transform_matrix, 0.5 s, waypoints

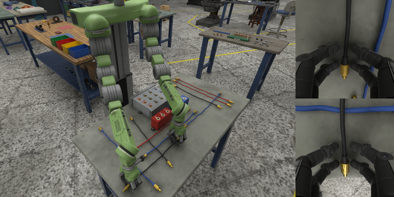R 584 -450 15, 1 -2 -100, 100 0 1, 18, tips 18 -17 147, 18 17 147, -18 18 147, -18 -18 147. L 583 -87 15, 1 1 -100, -100 -2 -1, 18, tips 18 17 147, 18 -17 147, -18 -18 147, -18 18 147. Base. Camera 942 -688 852, -56 56 -60, 71 70 -1
right matrix: 0.000 1.000 0.014 0.584 1.000 0.000 -0.018 -0.450 -0.018 0.014 -1.000 0.015; gripper: 0.018; thumb: 0.018 -0.017 0.147; index: 0.018 0.017 0.147; middle: -0.018 0.018 0.147; ring: -0.018 -0.018 0.147
left matrix: 0.020 -1.000 0.009 0.583 -1.000 -0.020 0.008 -0.087 -0.008 -0.009 -1.000 0.015; gripper: 0.018; thumb: 0.018 0.017 0.147; index: 0.018 -0.017 0.147; middle: -0.018 -0.018 0.147; ring: -0.018 0.018 0.147
base: 0.000 0.000 0.000

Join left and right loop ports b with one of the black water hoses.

right matrix: 0.000 1.000 0.008 0.584 1.000 0.000 -0.018 -0.450 -0.018 0.008 -1.000 0.009; gripper: 0.000; thumb: 0.019 -0.008 0.147; index: 0.018 0.008 0.147; middle: -0.018 0.017 0.147; ring: -0.018 -0.015 0.147
left matrix: 0.021 -1.000 -0.004 0.582 -1.000 -0.021 0.020 -0.087 -0.020 0.004 -1.000 0.008; gripper: 0.000; thumb: 0.018 0.008 0.147; index: 0.018 -0.008 0.147; middle: -0.018 -0.015 0.147; ring: -0.018 0.016 0.147
